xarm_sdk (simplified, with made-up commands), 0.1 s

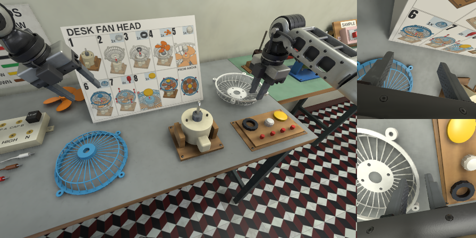R 578 -257 70, 0 0 -100, -94 -35 0, 28. L 468 288 149, 29 -24 -93, 34 -88 34, 73. Base. Head 2 47. Camera 120 3 414, 68 3 -73, 4 -100 0
right.set_servo_cartesian([578.1, -257.1, 69.5, -179.7, 0.2, -69.6])
right.set_gripper_position(219)
left.set_servo_cartesian([467.6, 288.3, 148.7, 160.1, -10.1, 24.9])
left.set_gripper_position(564)
base.move(0.0, 0.0, 0.0)
head.move(2.4, 47.0)

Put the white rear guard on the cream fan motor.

right.set_servo_cartesian([578.1, -257.2, 69.4, -179.7, 0.2, -69.6])
left.set_servo_cartesian([466.5, 319.2, 154.8, 166.4, -11.3, 28.0])
base.move(-0.1, 0.0, 0.0)
head.move(2.2, 47.0)
